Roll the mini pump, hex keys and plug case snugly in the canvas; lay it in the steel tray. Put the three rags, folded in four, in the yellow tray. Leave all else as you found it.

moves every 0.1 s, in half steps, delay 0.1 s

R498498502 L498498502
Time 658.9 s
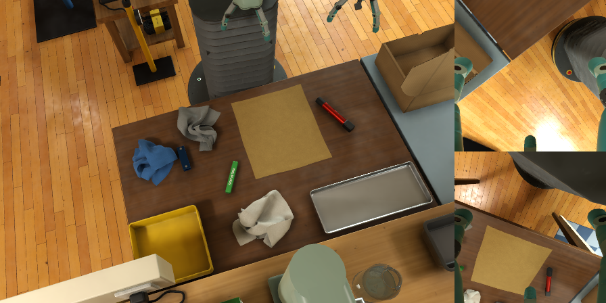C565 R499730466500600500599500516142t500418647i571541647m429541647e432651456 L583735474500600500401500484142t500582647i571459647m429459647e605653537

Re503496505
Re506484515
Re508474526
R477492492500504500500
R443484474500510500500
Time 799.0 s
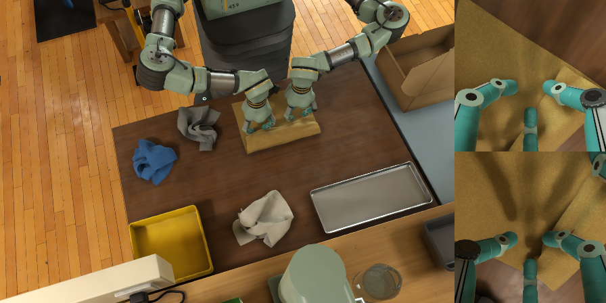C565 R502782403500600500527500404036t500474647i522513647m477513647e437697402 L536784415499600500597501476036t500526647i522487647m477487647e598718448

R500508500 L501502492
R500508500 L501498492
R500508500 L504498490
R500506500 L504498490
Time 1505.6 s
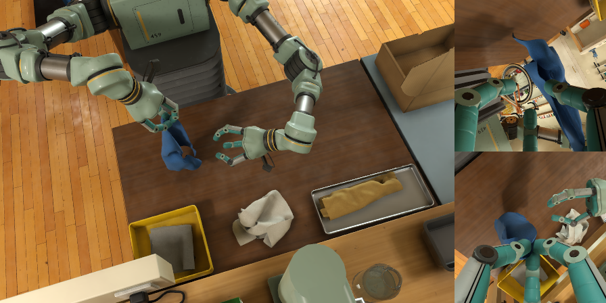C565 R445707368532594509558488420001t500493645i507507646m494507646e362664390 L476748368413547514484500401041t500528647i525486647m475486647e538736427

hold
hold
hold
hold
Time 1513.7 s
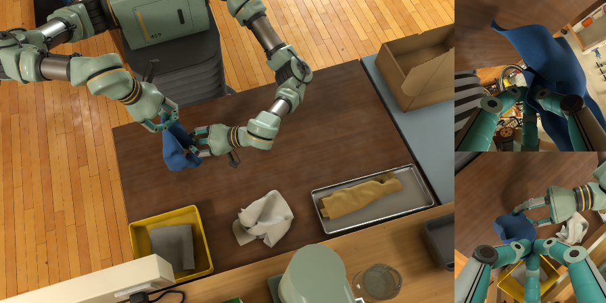C565 R445707368532594509558488420001t500493645i507507646m494507646e362664390 L452754374413547514484500401000t500509648i506495649m494496648e532747427

hold
hold
hold
hold
hold
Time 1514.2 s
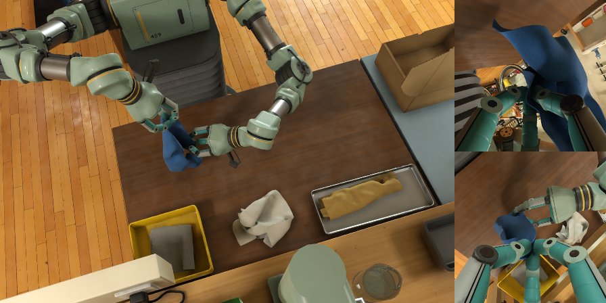C565 R445707368532594509558488420001t500493645i507507646m494507646e362664390 L452754374413547514484500401000t500509648i506495649m494496648e532747427

hold
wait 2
R502496502 L511492506499494496500
R506494499500498500500 L523486510500490490500
R510494500 L535480512498486488500
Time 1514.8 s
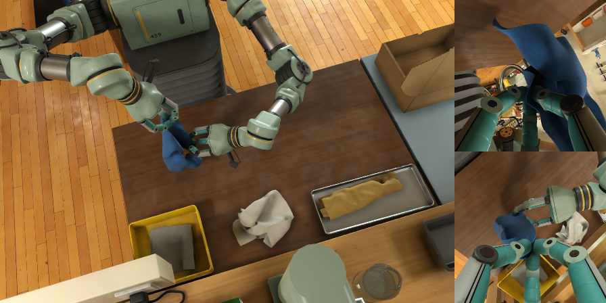C565 R445707368532594509558488420001t500493645i507507646m494507646e362664390 L452754374413547514484501401000t500509648i506495649m494496648e532747427

R512494498500496500500 L538478513498486486500
R512494498 L540478513498484486500
R511496498502496500500 L538478513501484484500
R509496497 L538478513501484484500
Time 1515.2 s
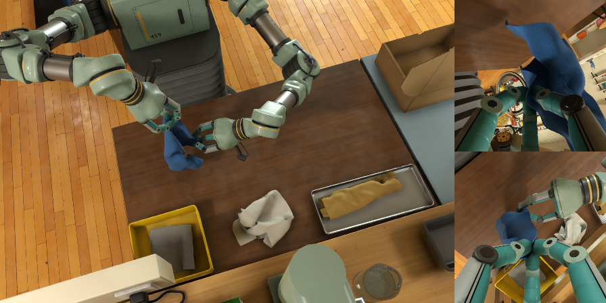C565 R447707368532594510560488420001t500493645i507507646m494507646e364664389 L458751375416553507492501400000t500509648i507495649m494496648e538743430

R509496495500496500500 L539476511501484484500
R511494496500496500500 L539476511500484486500
R511494496 L538478513498484486500
R511494498 L538478513498484486500
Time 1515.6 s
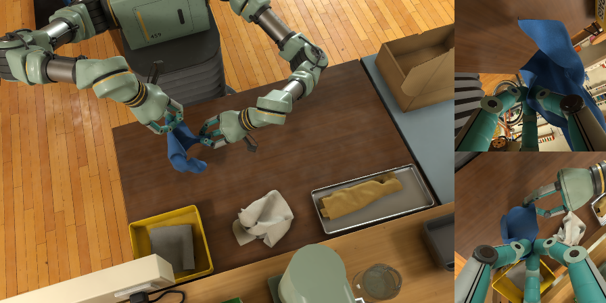C565 R449707367531594511561489422001t500493645i507507646m494507646e367664389 L464748376420560500501501400000t500509648i507495649m495496648e543739433

R511494498500496500500 L538478513499484484500
R512496498e522514490 L536478512501484484500
R512498498500494500500e523520486 L534476514503484484500
R514498498498494500500e523522484 L532478515504484487500
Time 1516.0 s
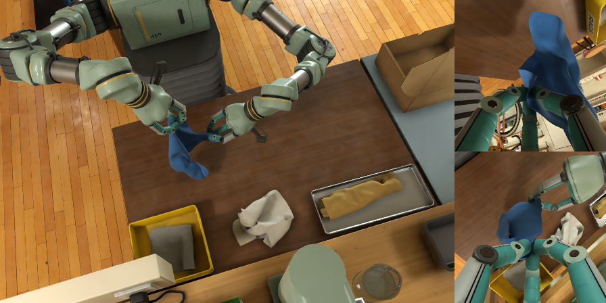C565 R451706366531594512562489423001t500493645i507507646m494507646e369664388 L470746378426566493510500400000t500509648i506495649m495496648e548734437

R515498496498494500500e523522486 L532476515504484487500
R517498497498494498500 L532478517504484487500
R515500496498494498500 L532478517505484485500
R514498498498494498500 L532478515505484485500
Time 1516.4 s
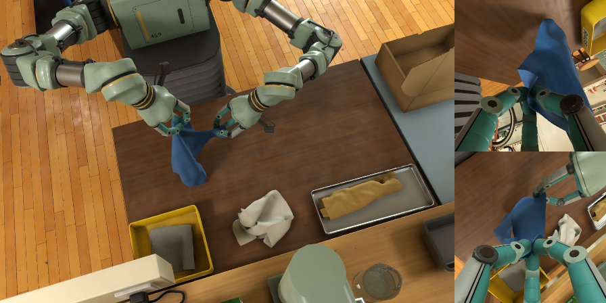C565 R453706365531594512565489425001t500493645i507507646m494507646e372667386 L476743379432572488518501402000t500509648i506495649m495496648e552728440

R514498498498494500500 L532476515503484484500
R514500498498494500500 L532478515503482484500
R516500499496494499500 L530478515505482485500
R516500499 L532478515504482487500
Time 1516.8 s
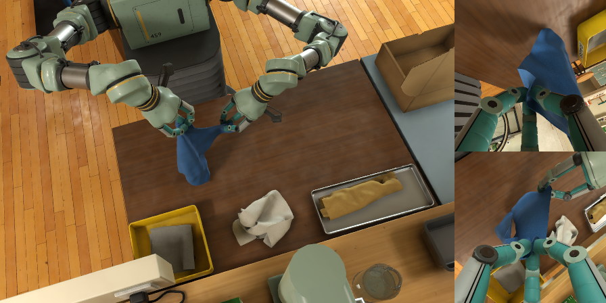C565 R456706365531594513567488427001t500493645i507507646m494507646e375668386 L481740381439577484527501404000t500509648i506495649m495496648e555722443

R514498498496494499500 L530478515504484487500
R515498496498494498500 L530476515504484487500
R515498496498494498500 L530476515505484485500
R517502497498494498500 L530476517507484483500
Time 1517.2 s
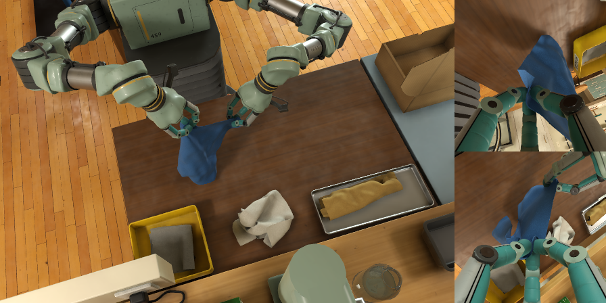C565 R459707364531594512569486429001t500493645i507507646m494507646e378669385 L487737383446582480536501407000t500509648i506494648m495496648e558717446

R517506497498494500500e528520492 L527474519507482483500
R519508497496494499500e530526489 L525472520509482481500
R519510497496492499500e530528489 L525472520509482481500
R521510497 L525472520511482482500
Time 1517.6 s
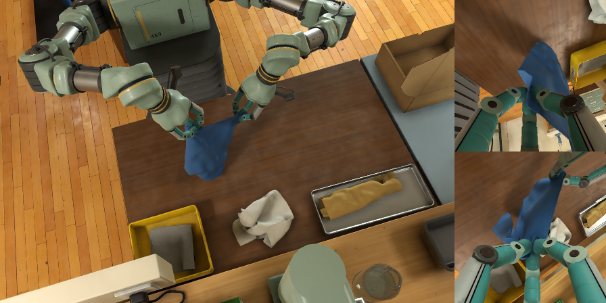C565 R462708363531594512571485432002t500493645i507507646m494508646e381671384 L492734386456587479544501410000t500509648i506494648m495496648e559710448

R519512495498492500500 L525472520511482482500
R521512497498492498500 L525472520511482482500
R521510497498492498500 L525472520511482482500
R521510497496494497500 L525472518511482482500
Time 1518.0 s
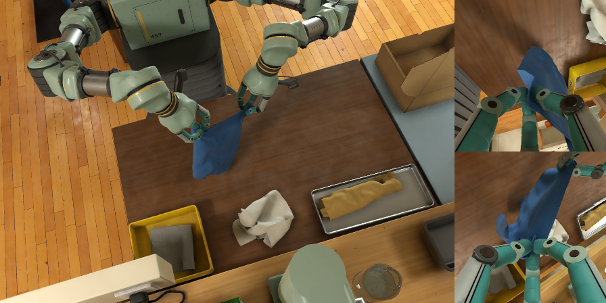C565 R465710362531594512574484435002t500493645i507507646m494508646e385673383 L496730389466592480553501415000t500509648i506494648m495496648e559702449

R519512497496494499500 L523472518511482482500
R521518497496494499500 L522476516513482482500
R521524497496492499500 L522480514513482482500
R521530497496492497500 L520482512515482482500
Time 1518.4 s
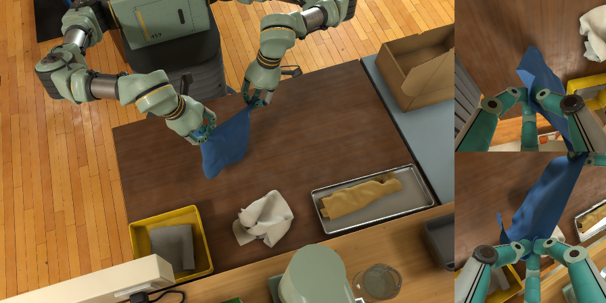C565 R469712362531594512576483438002t500494645i507507646m494508646e388675383 L501726391477596483561501421000t500509648i506494649m495496648e558695450

R521534497498492498500 L521484508515484482500
R520536499498492500500 L521484508517484481500
R520534499498492500500 L521486508515484482500
R514524500 L515488507511488486500
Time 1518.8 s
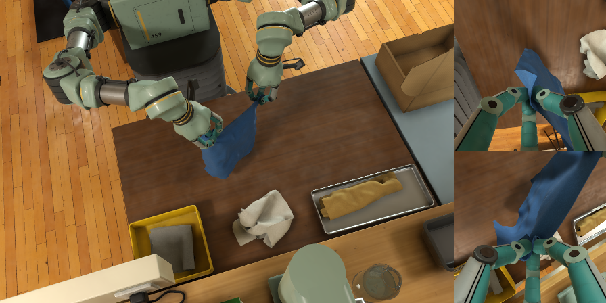C565 R473717361531594512579481441002t500494645i507507646m494508646e391679382 L505724393487599490568501427000t500509648i506494649m495496648e556688449

hold
L501494504503496496500
hold
hold
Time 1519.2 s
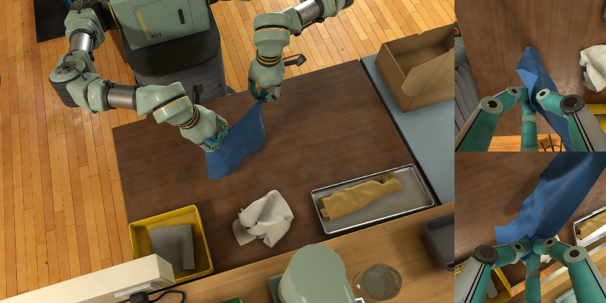C565 R475720361531594513580481443002t500494645i507507646m494508646e393681381 L507723393494600494572500430000t500509648i506494649m495496648e554684449

hold
hold
hold
hold
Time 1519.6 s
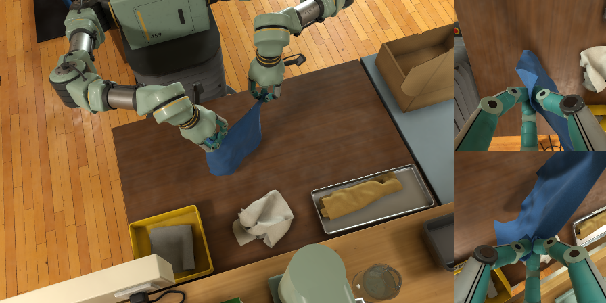C565 R475720361531594513580481443002t500494645i507507646m494508646e393681381 L507723393494600494572500431000t500509648i506494649m495496648e554684449

hold
hold
hold
hold
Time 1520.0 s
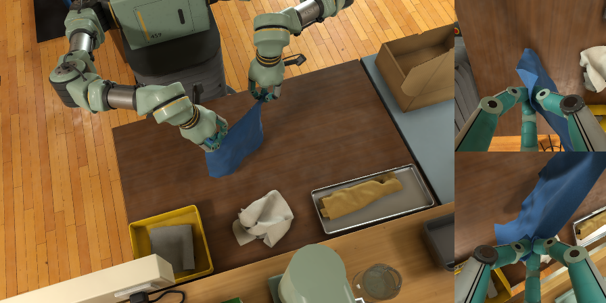C565 R475720361531594513580481443002t500494645i507507646m494508646e393681381 L507723393494600494572500431000t500509648i506494649m495496648e554684449

hold
hold
hold
hold
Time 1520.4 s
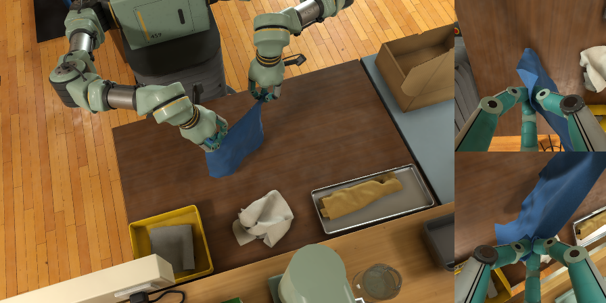C565 R475720361531594513580481443002t500494645i507507646m494508646e393681381 L507723393494600494572500431000t500509648i506494649m495496648e554684449

hold
hold
R491504507496488499500 L493502507
R486510512492474499500 L488510512
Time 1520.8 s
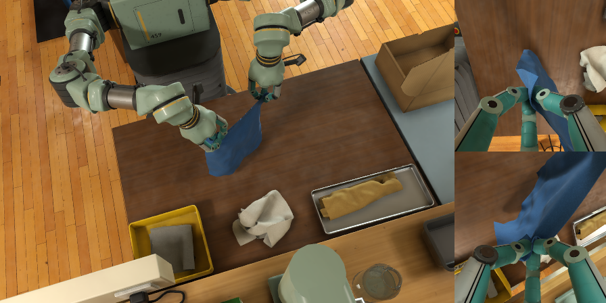C565 R475720361531594513580481443002t500494645i507507646m494508646e393681381 L507723393494600494572500431000t500509648i506494649m495496648e554684449

R481514515490464498500 L483514517
R481516519490460500500 L480516521
R481516519490458500500 L480516521498500502500
R481516519490460500500 L480518521
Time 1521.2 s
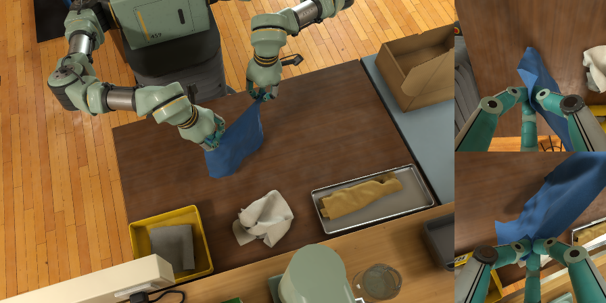C565 R473723362530595513588479457002t500494645i507507646m494508646e392683380 L505725395494600494572500431000t500509648i506494649m495496648e555685449

R478516521492468499500 L478518523
R474516524494478499500 L476518524
R471518526 L471516526
R469518527498492500500 L471516528
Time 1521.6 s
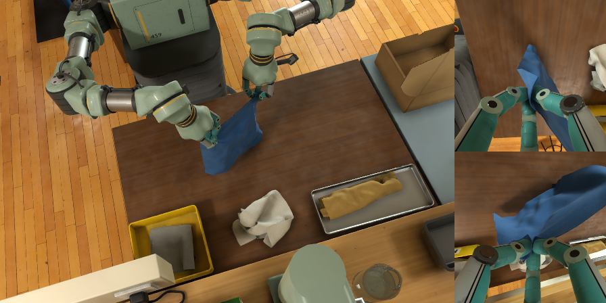C565 R470725365527595514594477475002t500494645i507507646m494508646e389686379 L502729398493600493572500431000t500509648i506494649m495496648e556686450

R469518527498494500500 L471516528
R469516527498494500500 L471518528
R471520528 L471520528
R471524526500502500500 L471524528
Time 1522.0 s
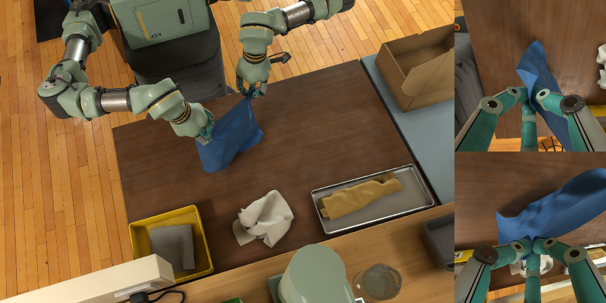C565 R466729369527595514595476479002t500494645i507507646m494508646e383688378 L498732402493600493572500431000t500509648i506494649m495496648e556687449

R471528526502506500500 L471526526
R471530526502508500500 L473528526
R471530526502508500500 L473530526
R471530526502508502500 L473530526
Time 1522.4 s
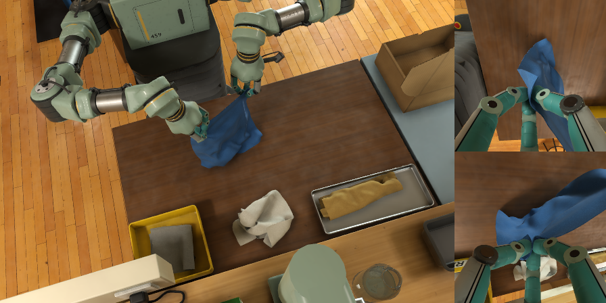C565 R462733373527595514594476477002t500494645i507507646m494508646e378690377 L494736406493600493572500431000t500509648i506494649m495496648e556688448

R473530526502508502500 L473530528
R473530526504508503500 L473530526
R474530524504512503500 L473530526
R474532524506516503500 L476532524
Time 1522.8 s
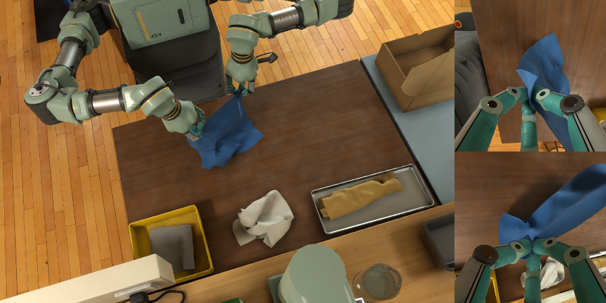C565 R458738377527595514594477473002t500494645i507507646m494508646e373693376 L490741410493600493572500431000t500509648i506494649m495496648e555690447

R474532522506520503500 L476532524
R476532522508524503500 L476532522
R476532522508524503500 L476532522
R476532522508524503500 L476532524
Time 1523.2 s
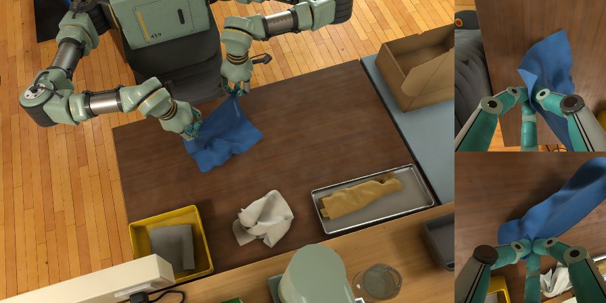C565 R455743380527595514591480464002t500494645i507507646m494508646e369695376 L487746413493600493572500431000t500509648i506494649m495496648e555692445

R476532522508524503500 L478532523
R476532522508524503500 L478532525
R476532522506526503500 L478532523
R476532522506526503500 L478532523
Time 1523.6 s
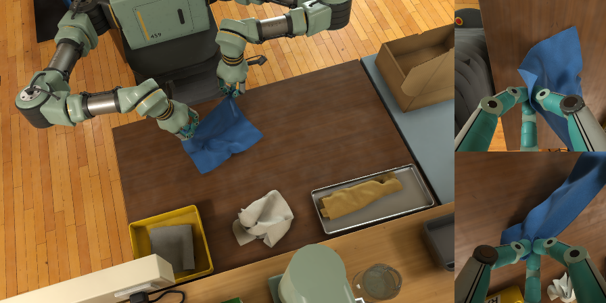C565 R451749384527595514586483451002t500494645i507507646m494508646e365696376 L483752416493600493572500431000t500509648i506494649m495496648e554695442

R478530521506524503500 L478530521
R481528519508524503500 L481528519
R483524517508524503500 L483524517
R483524515508524503500 L485524516
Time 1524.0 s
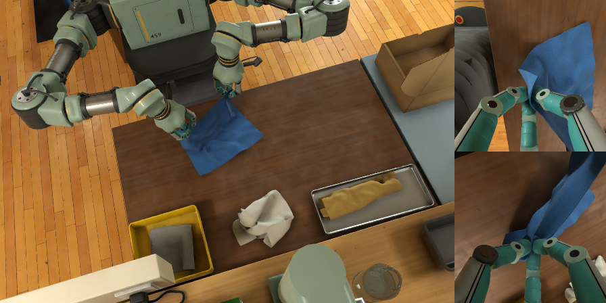C565 R448754387527595514579486440002t500494645i507507646m494508646e362698377 L480757419493600493572500431000t500509648i506494649m495496648e552698440

R483524515507524505500 L485524516
R485524516507524505500 L485524516
R485522516505524505500 L485522516
R485522516506524503500 L485522516
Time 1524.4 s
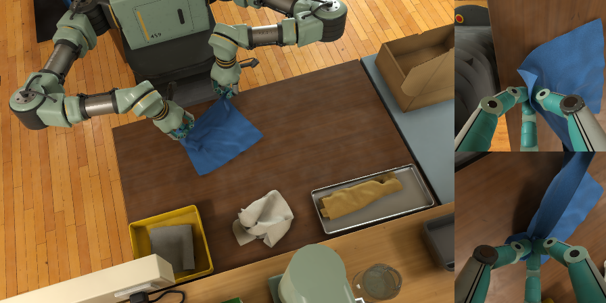C565 R446758389527595514570490430002t500494645i507507646m494508646e360699377 L478761422493600493572500431000t500509648i506494649m495496648e551700437

R483522515506524503500 L485524516
R484522513506522503500 L486522512502500500500
R488516510506516503500 L488516508
hold
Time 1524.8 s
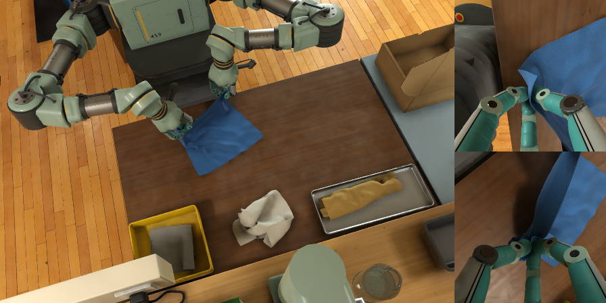C565 R444762391527595514561494421002t500494645i507507646m494508646e358700377 L476765424493600493572500431000t500509648i506494649m495496648e549703435

hold
hold
hold
hold
hold
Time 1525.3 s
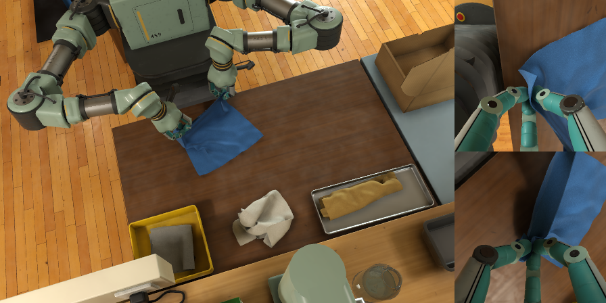C565 R443763391527595514558496418002t500494645i507507646m494508646e357700377 L475766424493600494572501431000t500509648i506494649m495496648e549704434

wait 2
R494498511
R489500518
R484500526
R481500527
R481498527
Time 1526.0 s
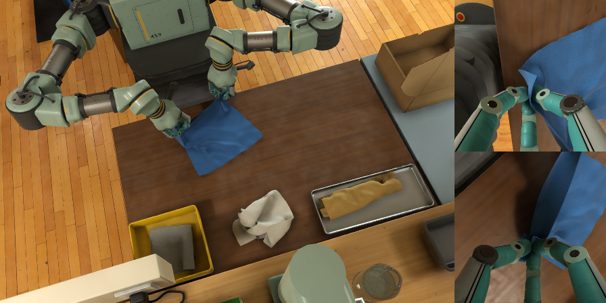C565 R441763394527595514558496418002t500494645i507507646m494508646e356700377 L475766424493600494572501431000t500509648i506494649m495496648e549704434

R481498527
R483500528
R483500530
R483500530
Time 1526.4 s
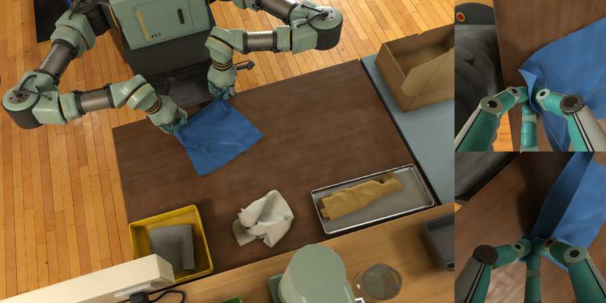C565 R439763398527595514558496418002t500494645i507507646m494508646e354699378 L475766424493600494572501431000t500509648i506494649m495496648e549704434

R483500528
R486498522
R492498513
hold
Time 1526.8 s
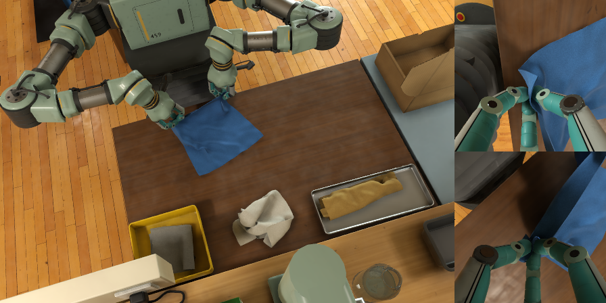C565 R437764401527595514558496418002t500494645i507507646m494508646e353699378 L475766424493600494572501431000t500509648i506494649m495496648e549704434

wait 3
R494498511
R488498520
R485498528
R485498530
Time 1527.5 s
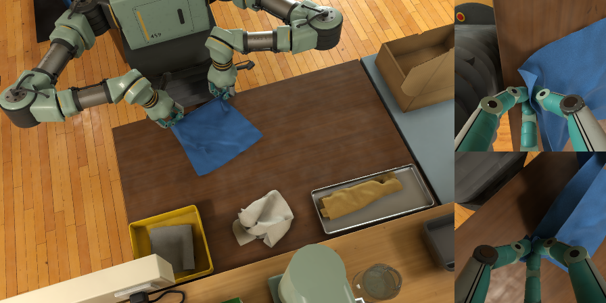C565 R436764403527595514558496418002t500494645i507507646m494508646e352699379 L475766424493600494572501431000t500509648i506494649m495496648e549704434

R488498524
hold
hold
hold
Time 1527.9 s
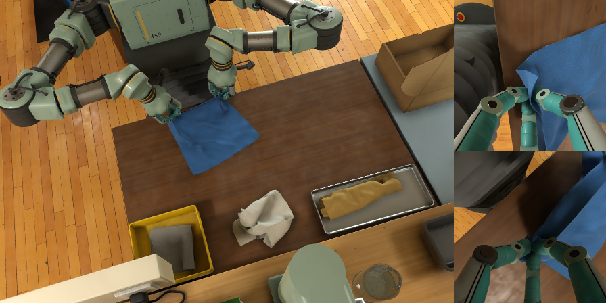C565 R434764406527595514558496418002t500494645i507507646m494508646e351698379 L475766424493600494572501431000t500509648i506494649m495496648e549704434

hold
R508492489502508502500e507502497 L507494495500502500500
R516488474503518507500 L514490488500506500500
R524486464505526509500 L522486479500508500500
R529484460507528509500 L527484474502508500500
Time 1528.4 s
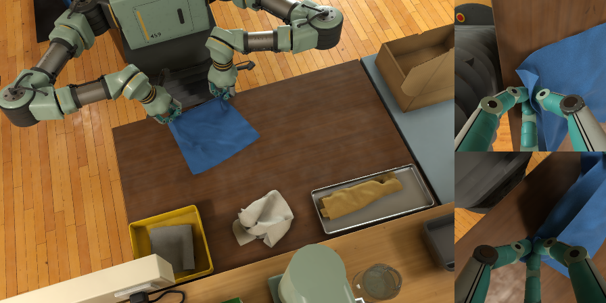C565 R435763405527595514555497417002t500494645i507507646m494508646e352698379 L476765423493600494571501430000t500509648i506494649m495496648e549704435

R529484458507528509500 L527484472502508498500
R529484458507530509500 L525484470502508498500
R527492458507532509500 L525490472502510498500
R525502460507534507500 L523498471500510500500
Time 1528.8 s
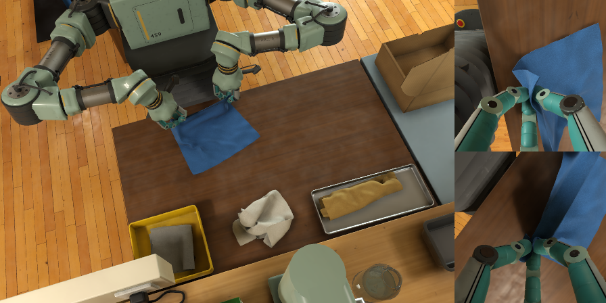C565 R439761399524596514542503409002t500494645i507507646m494508646e357695378 L480764419493600495568502427000t500509648i506494649m495496648e552703438

R525508462507536505500 L523506471500510500500
R525512462507536505500 L523510471498510500500
R525514462507536505500 L523512471498512500500
R525516462507536505500 L523512473498512500500
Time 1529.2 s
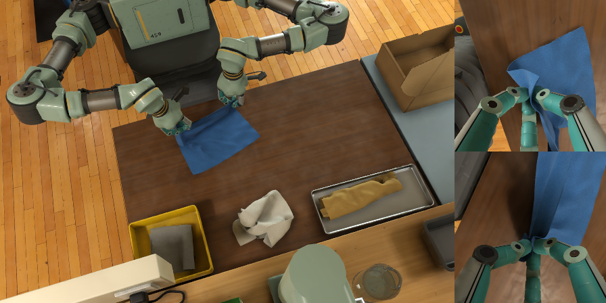C565 R443762392523596513524508403002t500494645i507507646m494508646e361693378 L483764414493600496564502423000t500509648i506494649m495496648e554705440

R522518463507536505500 L522514475498510498500
R522524467508534503500 L520520475500508498500
R522526467508532503500 L518524475500508498500
R520528467508532503500 L518526475500508500500
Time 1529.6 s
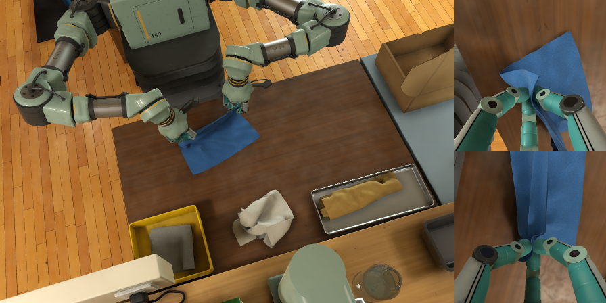C565 R447765386522597513505512401002t500494645i507507646m494508646e365694377 L487767410493600496560501420000t500509648i506494649m495496648e555709441

R520528467507532505500 L518526477498510500500
R519528469505530505500 L518524477498508500500
R517526472506528503500 L516524478498508500500
R514526476504524503500 L514522480
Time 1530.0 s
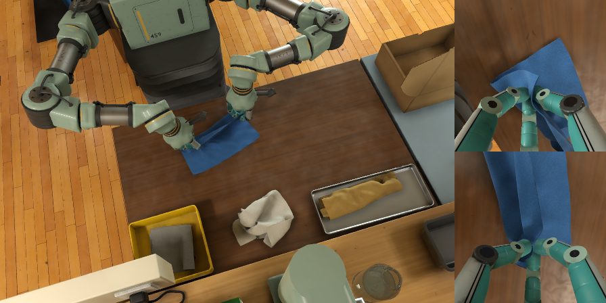C565 R451770381522597514488517402002t500494645i507507646m494508646e369697376 L490771406493600497556501417000t500509648i506494649m495496648e555713442

R512524476504522503500 L513522484498506500500
R512524478504522503500 L511520484
R514524478504522503500 L511520484500504500500
R512522480504520503500 L511520486500504500500e496530499
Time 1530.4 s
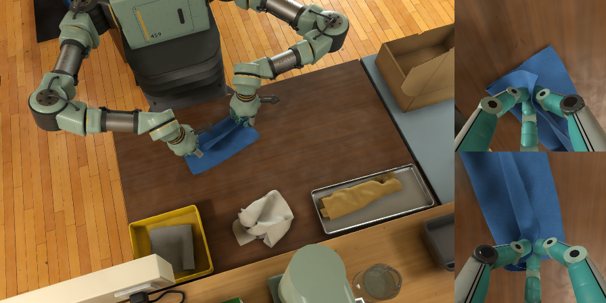C565 R453774377522597513476519405002t500494645i507507646m494508646e372699375 L492775402493600496553501415000t500509648i506494649m495496648e556717442

R509516485504514503500 L508514489
hold
R500502498500504500500
hold
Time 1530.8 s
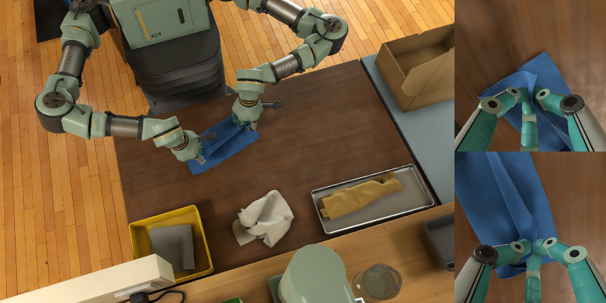C565 R455777374522597514467520408002t500494645i507507646m494508646e374700375 L494778400493600496552501414000t500509648i506494649m495496648e555720442

hold
hold
R498506498 L500506498
R501512496 L503512496
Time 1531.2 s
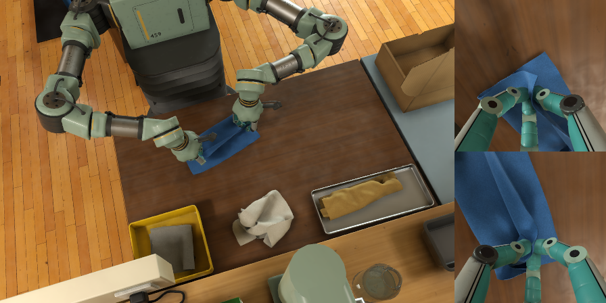C565 R455777374522597513467520408002t500494645i507507646m494508646e374700375 L494778400493600496552501414000t500509648i506494649m495496648e555720442

R501520494 L503520492
R501522494 L503520492
R501516496 L503516494
hold
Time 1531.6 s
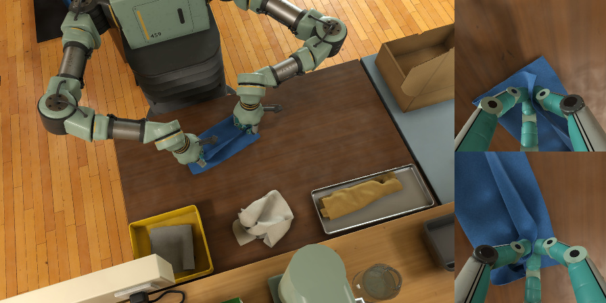C565 R455781373522597513467520408002t500494645i507507646m494508646e375703375 L494781399493600496552501414000t500509648i506494649m495496648e555723443

hold
hold
hold
Lt500504498i502501498m497500499
Lt500507499
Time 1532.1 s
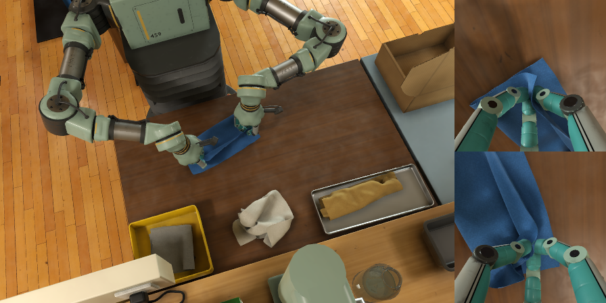C565 R456781373523597513467520408002t500494645i507507646m494508646e375703375 L494782398493600496552501414000t500509648i506494649m495496648e555724443

Lt500507499i501501498
Lt500508499
L498496502t500509499m500500499
Lt500511500
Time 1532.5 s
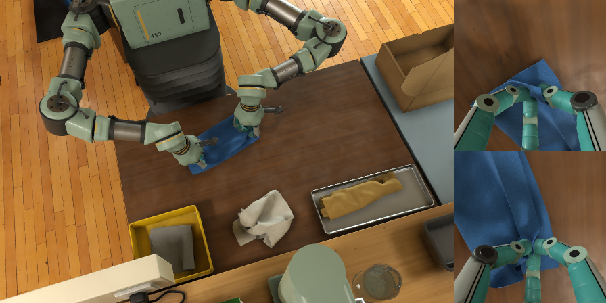C565 R455782373522597513467520408002t500494645i507507646m494508646e375703375 L495782399493600496552501414007t500518647i507495647m492496647e555724443

Lt500513501
Lt500515501m501500500
Lt500515500
Lt500515500
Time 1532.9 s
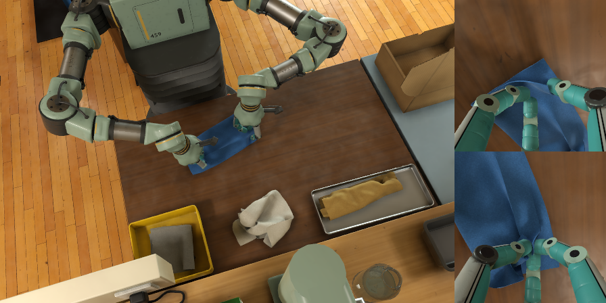C565 R455781373522597513467520408002t500494645i507507646m494508646e375703375 L495782399493600496552501414018t500534647i507496647m492496647e555723443

Lt500514499
hold
hold
hold
